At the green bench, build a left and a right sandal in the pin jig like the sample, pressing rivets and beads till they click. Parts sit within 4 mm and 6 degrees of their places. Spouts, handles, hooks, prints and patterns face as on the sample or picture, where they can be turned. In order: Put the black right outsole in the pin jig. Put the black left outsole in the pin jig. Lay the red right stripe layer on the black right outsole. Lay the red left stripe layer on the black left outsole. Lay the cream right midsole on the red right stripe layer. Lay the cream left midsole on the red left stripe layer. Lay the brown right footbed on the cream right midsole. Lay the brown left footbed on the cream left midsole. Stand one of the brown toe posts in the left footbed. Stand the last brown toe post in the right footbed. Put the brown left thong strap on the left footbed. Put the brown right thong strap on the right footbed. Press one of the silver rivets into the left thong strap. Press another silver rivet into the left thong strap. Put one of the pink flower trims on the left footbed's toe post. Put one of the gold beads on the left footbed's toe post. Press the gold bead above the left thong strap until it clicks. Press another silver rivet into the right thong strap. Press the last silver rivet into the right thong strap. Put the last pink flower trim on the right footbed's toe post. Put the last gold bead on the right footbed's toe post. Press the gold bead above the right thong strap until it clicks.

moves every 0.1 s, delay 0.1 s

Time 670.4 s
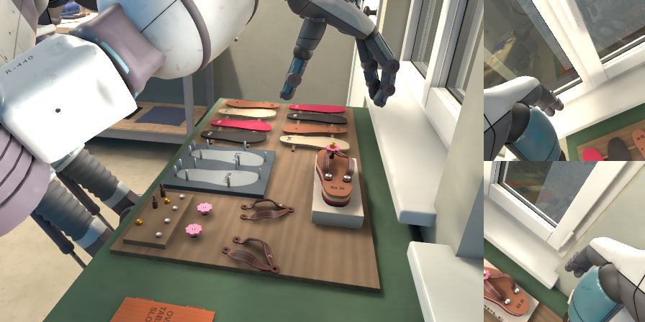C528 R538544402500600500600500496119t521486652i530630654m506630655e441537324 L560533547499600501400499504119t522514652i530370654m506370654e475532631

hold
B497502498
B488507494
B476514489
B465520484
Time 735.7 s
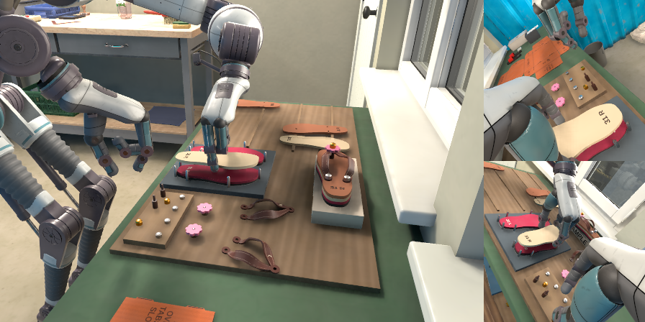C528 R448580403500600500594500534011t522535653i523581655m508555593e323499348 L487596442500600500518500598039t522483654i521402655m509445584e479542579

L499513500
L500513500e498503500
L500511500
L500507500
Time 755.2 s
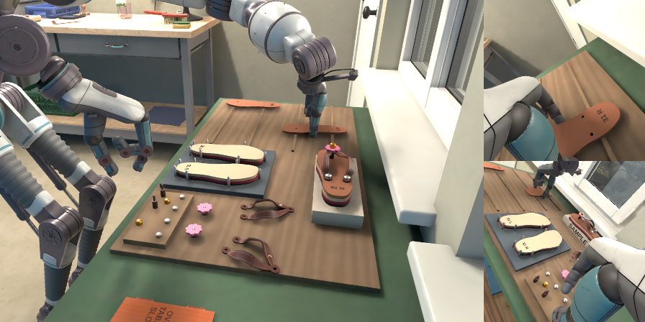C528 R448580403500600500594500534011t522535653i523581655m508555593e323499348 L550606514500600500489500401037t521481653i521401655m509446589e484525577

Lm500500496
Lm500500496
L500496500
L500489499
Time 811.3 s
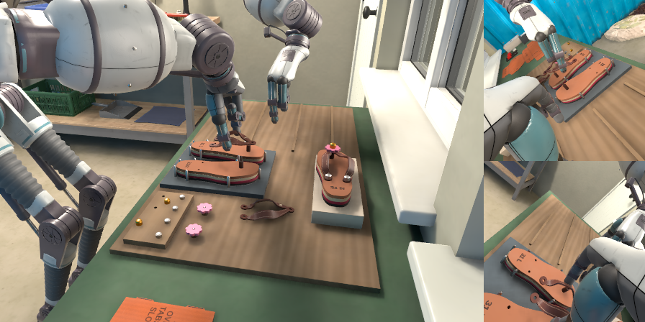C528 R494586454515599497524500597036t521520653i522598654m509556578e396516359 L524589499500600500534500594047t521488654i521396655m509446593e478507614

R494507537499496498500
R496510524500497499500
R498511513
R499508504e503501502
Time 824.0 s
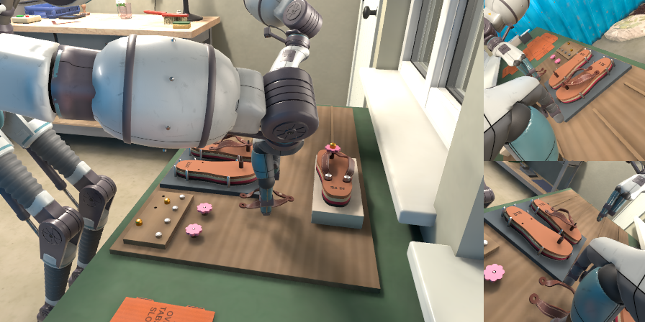C528 R512598410500600499503501600036t522518653i521597654m509554580e409523367 L524589499500600500534500594047t521488654i521396655m509446593e478507614

R474474531499504495500e470485481
R468485540500505494500e468489482
R464495544500506493500
R464500545500506493500
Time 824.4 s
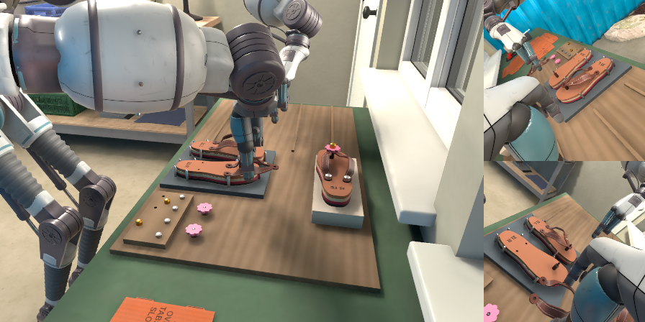C528 R501586424509600497510502600037t522518653i521597654m509555579e394517358 L524589499500600500534500594047t521488654i521396655m509446593e478507614

R467505541500505494500
R472508534501504495500
R481512523501503496500
R490513512
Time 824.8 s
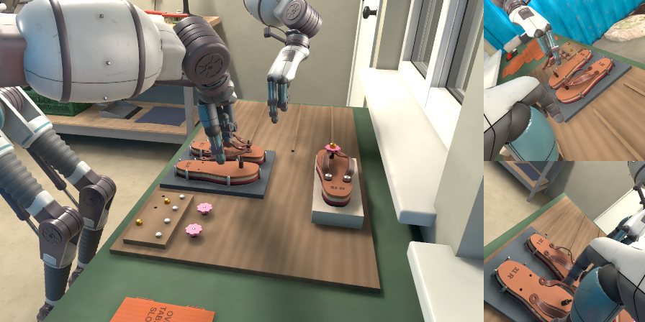C528 R490587438516599495516502599037t522518653i521597654m509555579e388517355 L524589499500600500534500594047t521488654i521396655m509446593e478507614

R497508504
R499503502501500500500
hold
hold
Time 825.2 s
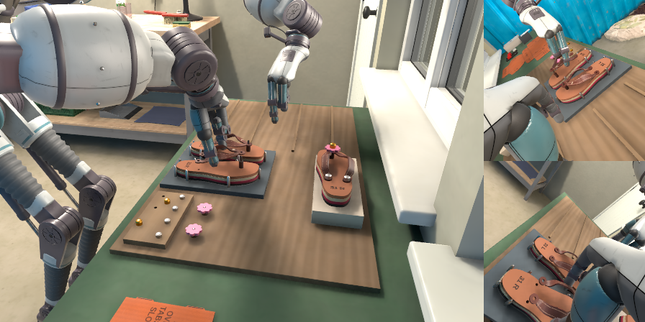C528 R487591441518598496518501598037t522518653i521597654m509555579e386518355 L524590499500600500534500594047t521488654i521396655m509446593e478507614

R500503499499500499500
R500506499
R500507499499501500500
R500506499
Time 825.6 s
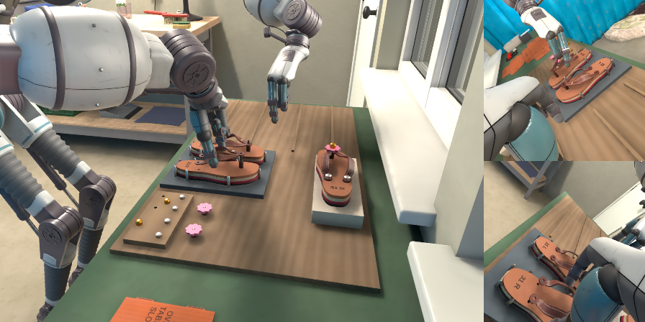C528 R487592441519598495518501598037t522518653i521597654m509555579e386519355 L524589499500600500534500594047t521488654i521396655m509446593e478507614

hold
hold
hold
R500499500500500501500
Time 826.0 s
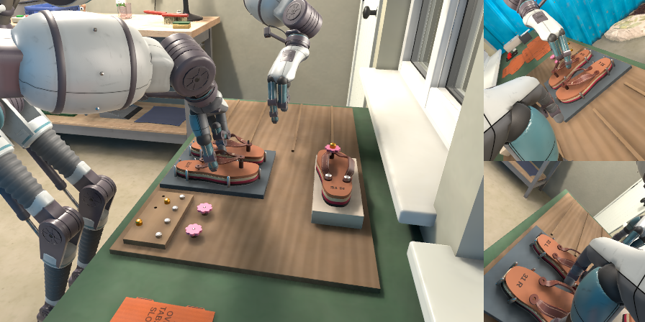C528 R487594441519598494519502598037t522518653i521597654m509555579e386519355 L524589499500600500534500594047t521488654i521396655m509446593e478507614

R501499500
R501499500500500502500
R501499500500500503500
R501499500500500503500
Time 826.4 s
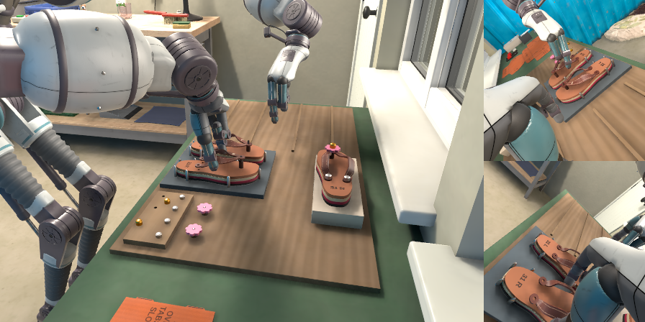C528 R487593441517598495519502598037t522518653i521597654m509555579e387519355 L524589499500600500534500594047t521488654i521396655m509446593e478507613

R501500500500500502500
R501500500500500502500
R501499500500500503500
R500501500
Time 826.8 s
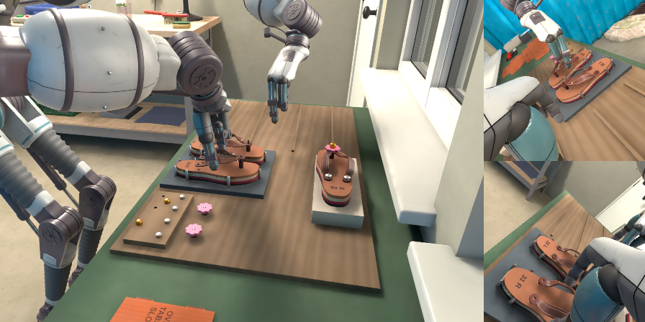C528 R487593441513599495519503598037t522518653i521597654m509555579e389519356 L524589499500600500534500594047t521488654i521396655m509446593e478507614

R500503500e502497500
R500503500500500501500
hold
hold
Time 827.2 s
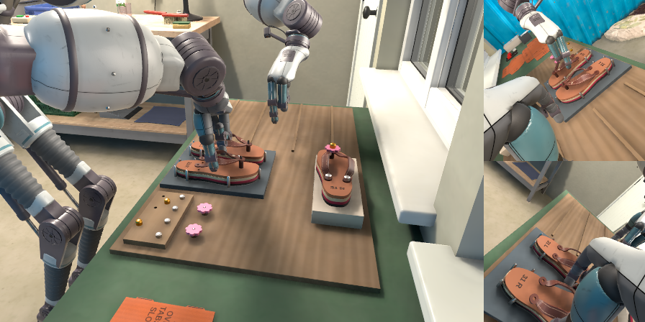C528 R487594441511599495518503598037t522518653i521597654m509555579e390518356 L524589499500600500534500594047t521488654i521396655m509446593e478507614

hold
R500501500500500498500
R499502500500500497500
R499502500500500497500
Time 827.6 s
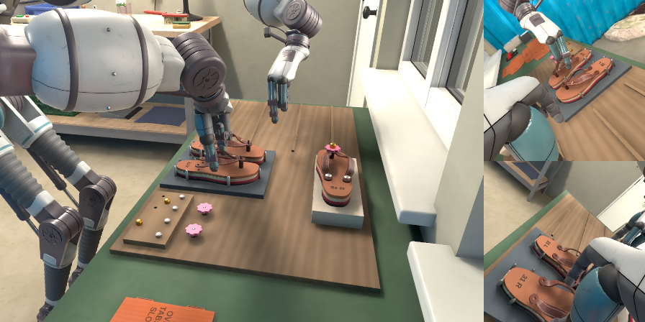C528 R487594441512599495519503598037t522518653i521597654m509555579e389518356 L524589499500600500534500594047t521488654i521396655m509446593e478507614

R499502500499500497500
R499503500499500497500
R499503500500501497500
hold
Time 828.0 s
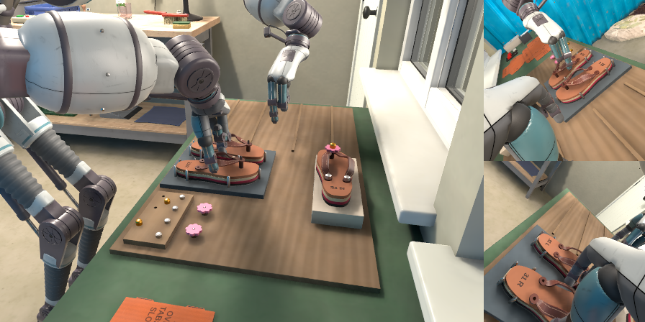C528 R487595441517598494519503598037t522518653i521597654m509555579e387519355 L524589499500600500534500594047t521488654i521396655m509446593e478507614

R500500500500500499500
R500500500
hold
Rt500506500i500494500m500501500
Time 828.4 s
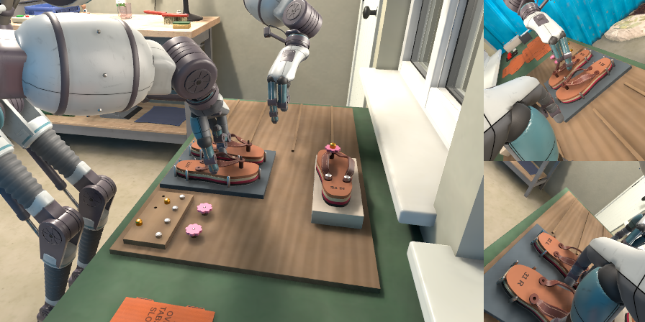C528 R487595441518598494519503598037t522518653i521597654m509555579e387519355 L524589499500600500534500594047t521488654i521396655m509446593e478507614

Rt500502500i500498500m500501500
Rt500499500i500501500m500499500
Rm500499500
Rt500499500i500501500
Rt500499500
Rt500497500i500503500
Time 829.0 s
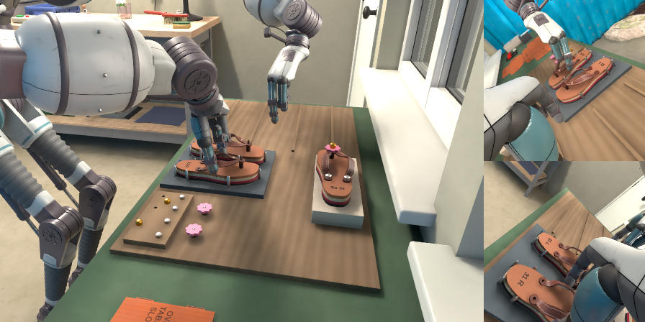C528 R487595441518598494519503598039t522517653i521599654m509555579e387519355 L524589499500600500534500594047t521488654i521396655m509446593e478507614

Rt500496500i500504500
Rm500500503
Rm500500507
Rm500501509
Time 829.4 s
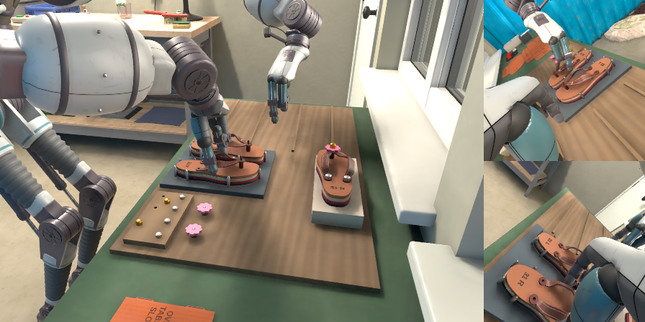C528 R487595441518598494519503598045t522513653i521602654m509555581e387519355 L524589499500600500534500594047t521488654i521396655m509446593e478507614

Rm500500508
Rm500500506
Rm500499504
Ri500501500m500500503
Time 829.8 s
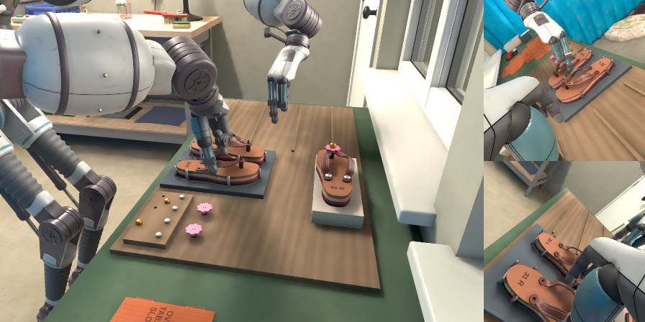C528 R487595441518598494519503598045t522513653i521603654m509554591e387519355 L524589499500600500534500594047t521488654i521396655m509446593e478507614

R500499500
R500496500501500503500m500500501
R501491499502500506500
R502485499503500508500
R503482499503500510500
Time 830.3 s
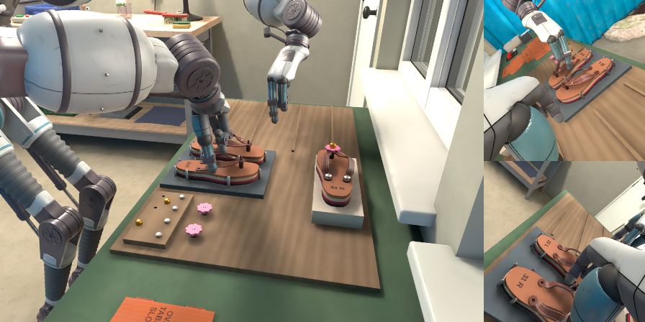C528 R487594441514599495519502598045t522513653i521603654m509554593e388519355 L524589499500600500534500594047t521488654i521396655m509446593e478507614

R502484500503500510500
R502488500502500507500
R501494500501500504500
hold
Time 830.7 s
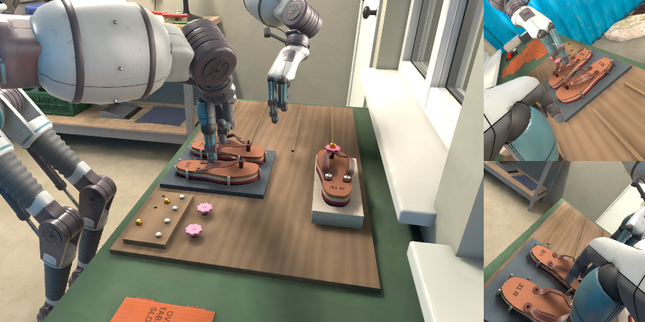C528 R487587441501600499519501598045t522513653i521603654m509554593e392517357 L524590499500600500534500594047t521488654i521396655m509446593e478507614

hold
hold
Rt500497501i500504501
Rt500489501i500513501
Rt500481500i500519500
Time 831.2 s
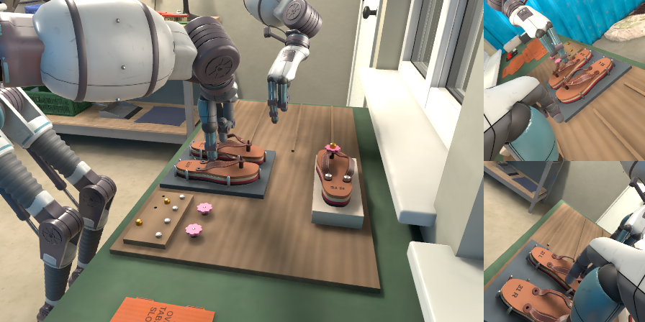C528 R487587441500600499519501598049t521511654i521606655m509554593e392517357 L524589499500600500534500594047t521488654i521396655m509446593e478507614

Rt500481499i501517499
Rt500485497i501512497
Rt500492498
hold
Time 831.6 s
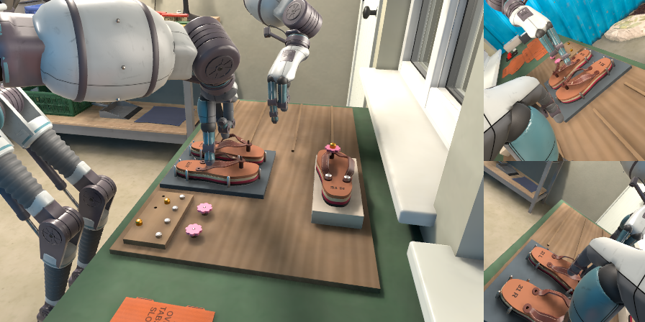C528 R487587441500600499519501598079t521490653i522625654m509554593e392517357 L524589499500600500534500594047t521488654i521396655m509446593e478507614

hold
R499500498500501500500t500506501i499499500
R498500497t500510501i499495500
R497501495500502500500t500512501i500493500
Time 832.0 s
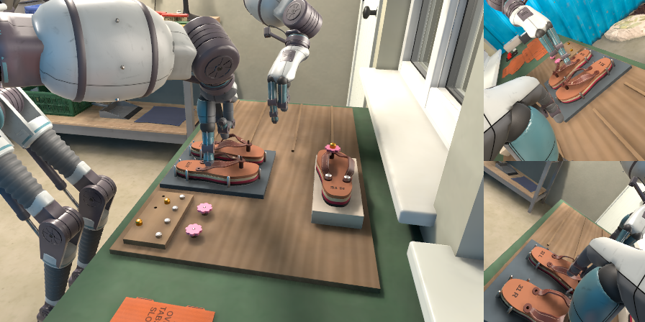C528 R487587440500600499520501598074t522492653i521619656m509554593e392517357 L524589499500600500534500594047t521488654i521396655m509446593e478507614

R497500494500503500500t500511501i500493499
R496500492500503500500t500511500
R496500491500503500500t500511500i500495499
R495501490500504500500t500510499i500493500
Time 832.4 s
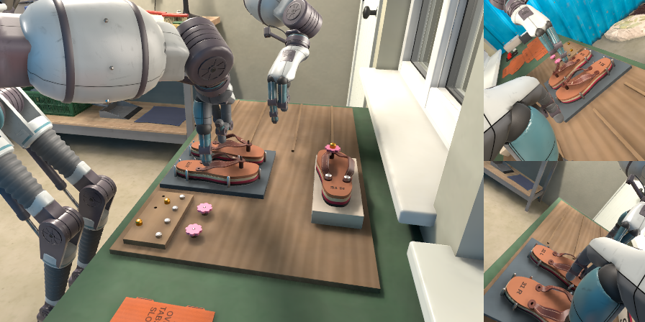C528 R486587438500600499523501597058t522505653i521612655m509554593e389517356 L524589499500600500534500594047t521488654i521396655m509446593e478507614

R494500488500505500500t500510494i500491496
R493500486500505500500t502511486i501490490
R492500486500506500500t502510482i502490485
R492500485500506500500t502507486i503491485
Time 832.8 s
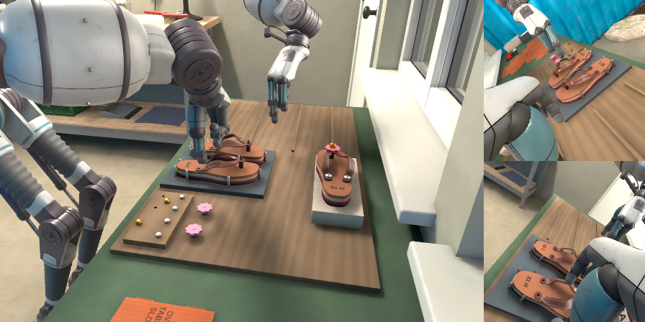C528 R483587432500600499531501595034t523521640i523597645m509554593e382516353 L524589499500600500534500594047t521488654i521396655m509446593e478507614

R492500483500506500500t501506493i502491490
R491500482500507500500t500508498i501491496
R491500483500507500500t500510499i501490499
R491500483500507500500i501493500e481494495
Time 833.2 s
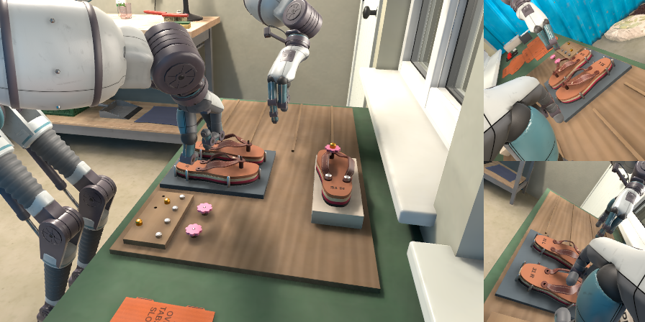C528 R479587425500600499540501592019t524530633i525585635m509554593e374514350 L524589499500600500534500594047t521488654i521396655m509446593e478507614

R491500483500507500500i501495500e480493495
R491501482500507500500t500505500i500496500e481495496
R492502483500507500500t500496500i500498499e480497496
R492503483500507500500t500501499i501493498m500500497e483496497
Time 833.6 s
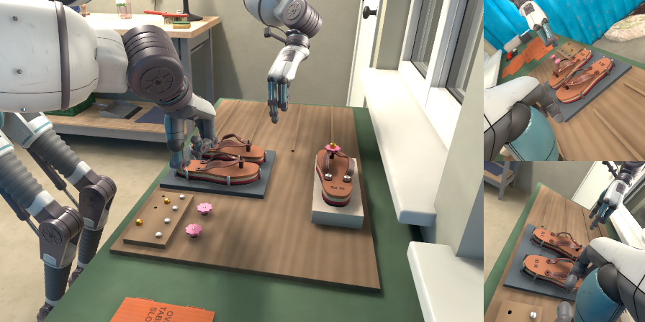C528 R476587417500600499549501587010t524536633i526579635m509554593e366512348 L524589499500600500534500594047t521488654i521396655m509446593e478507614

R492504483500506500500t500499500i500499500m499500500
R492505485500506500500t500503500m500500501
R492508487500505500500t500501500i500501500
R494508489500504500500t501505498i501495498m500500498
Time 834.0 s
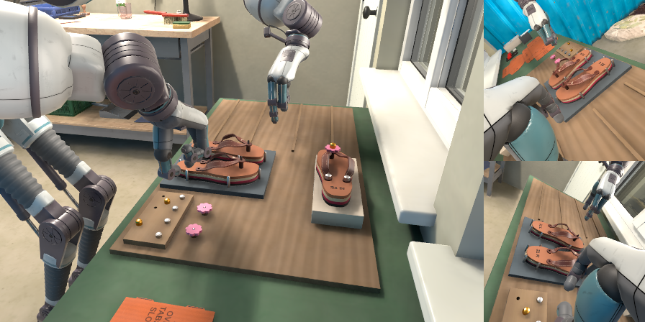C528 R473589412500600499556501583009t524536633i526578635m508554593e361511347 L524589499500600500534500594047t521488654i521396655m509446593e478507614

R496509490500504500500t500502500i500501500m500500501
R497509492500503500500t500502500i500499500m500500499
R497510494500502500500t499500501i499503501m500500501
R497511495500502500500t500500501
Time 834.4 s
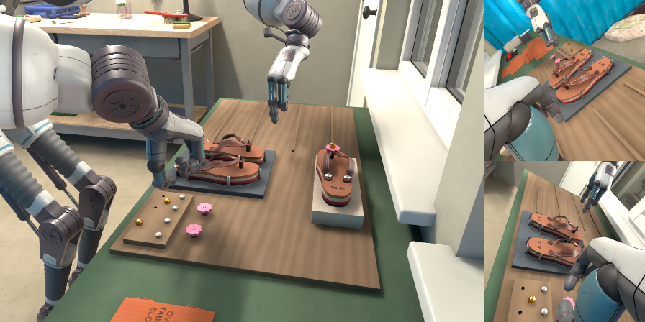C528 R471593408500600500560500580006t524538632i527576634m508554592e357511347 L524589499500600500534500594047t521488654i521396655m509446593e478507614

R498512496500502500500i500502501
R498512497
R499512498500501499500
R499511499
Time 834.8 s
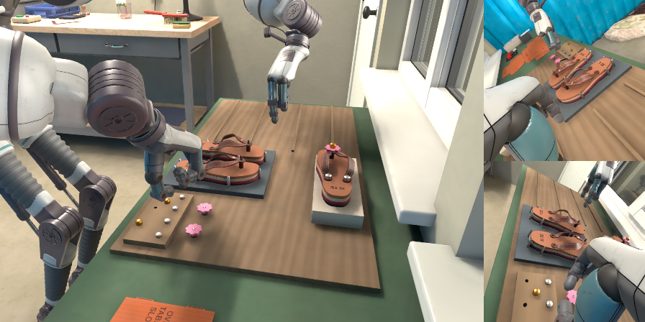C528 R470598406500600500561500579007t524538633i527578635m508554593e356512347 L524589499500600500534500594047t521488654i521396655m509446593e478507614

R499510499
R500508499
R500507500
R500505500
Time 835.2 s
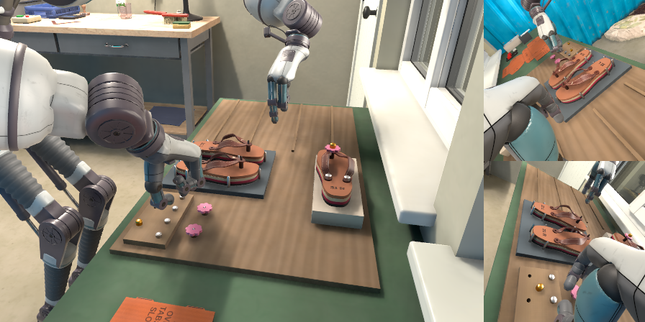C528 R470602406501600500562500578007t524538633i527578635m508554593e356514347 L524589499500600500534500594047t521488654i521396655m509446593e478507614

R500504500
hold
hold
hold
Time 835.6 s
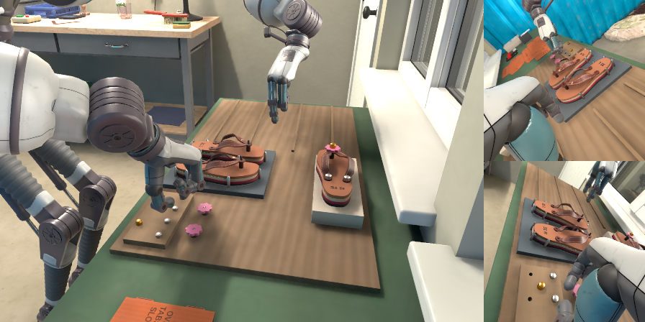C528 R470603406501600500562500579007t524538633i527578635m508554593e356514347 L524589499500600500534500594047t521488654i521396655m509446593e478507614

R500501501
R499503502
R498504503
R498504503
R498505503
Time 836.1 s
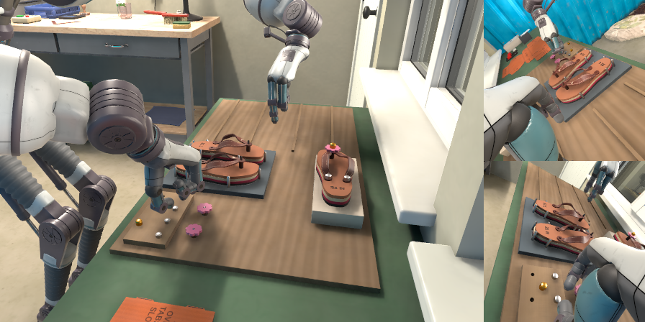C528 R470604407501600500562500579007t524538633i527578635m508554593e356514347 L524589499500600500534500594047t521488654i521396655m509446593e478507614

R498505502
R499505501
R499505501
R499506501
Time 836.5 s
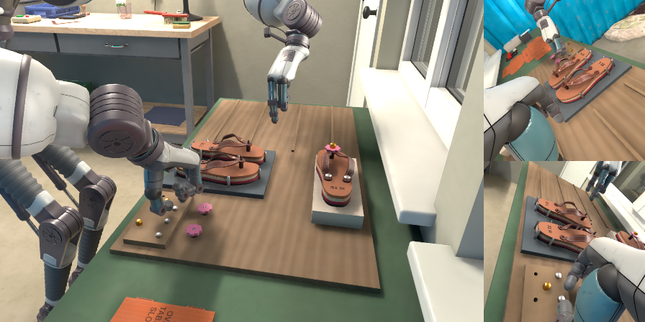C528 R469606407501600500562500579007t524538633i527578635m508554593e357515347 L524589499500600500534500594047t521488654i521396655m509446593e478507614

R500506500
R500506500
R500506500
R500506500
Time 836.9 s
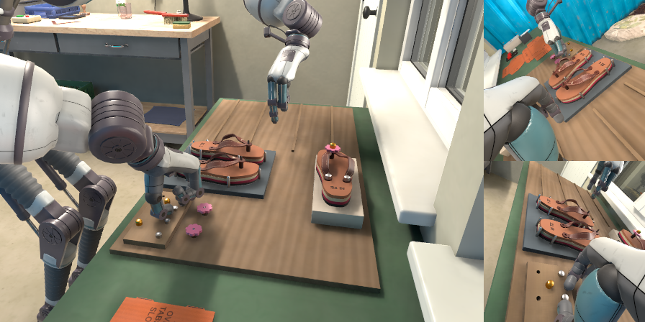C528 R469608408501600500562500579007t524538633i527578635m508554593e357516347 L524589499500600500534500594047t521488654i521396655m509446593e478507614

R500499499
Ri499501501
hold
hold
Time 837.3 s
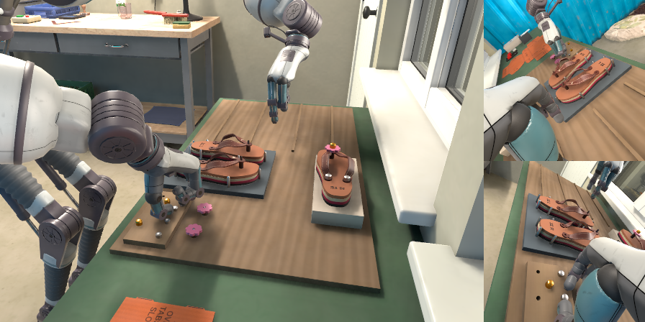C528 R469608407501600500562500579007t524538633i526578635m508554593e357516347 L524589499500600500534500594047t521488654i521396655m509446593e478507614

R500500500
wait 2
R500500500500500501500
Rt500503500i501497500
Rt500505500i501495500
R499500499
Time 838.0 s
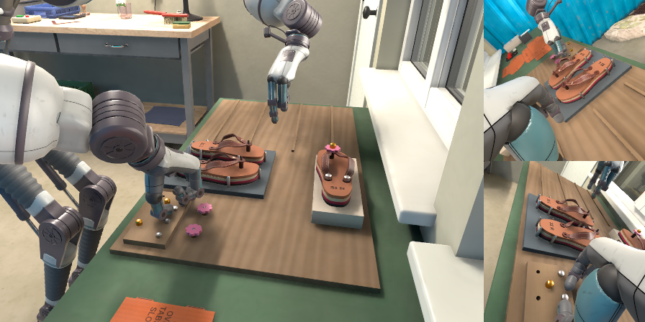C528 R469608407500600500562500579005t524540633i527577635m508554593e357516348 L524589499500600500534500594047t521488654i521396655m509446593e478507614

Rt500503500i500495500
Rt500503500i500495500
Ri500495500
Rt500499500i500499500
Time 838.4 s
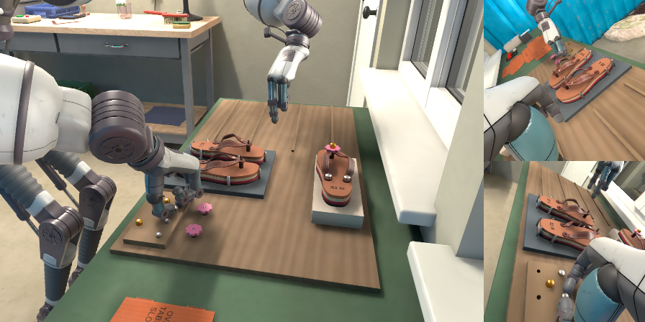C528 R469608407500600500562500579000t524544634i527571636m508554593e357516348 L524589499500600500534500594047t521488654i521396655m509446593e478507614

Rt500501499i500499499
Rt500503498i500498498m500500497
Rm500499496
Rt500503499i500497499
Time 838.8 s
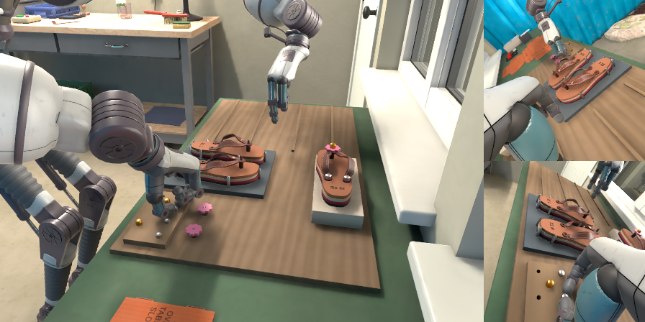C528 R469608407500600500562500579000t524544633i527570635m508554592e357516348 L524589499500600500534500594047t521488654i521396655m509446593e478507614

Rm500500496
hold
Rt501503499m500500497
Rm500501498
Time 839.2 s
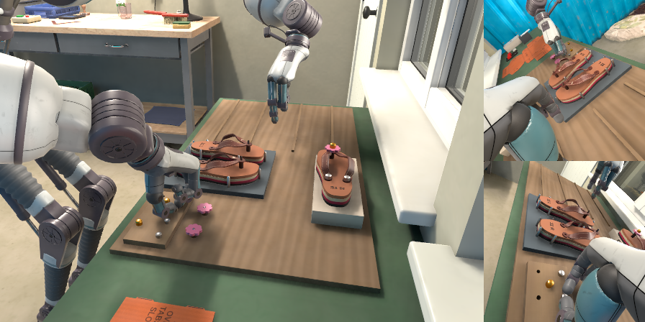C528 R469608407500600500562500579000t524544633i527570635m509554587e357516348 L524589499500600500534500594047t521488654i521396655m509446593e478507614

R500498500
R500492500
R501484501t501504499i501496499m500500499
R501476501t501504498i501495498m500500498
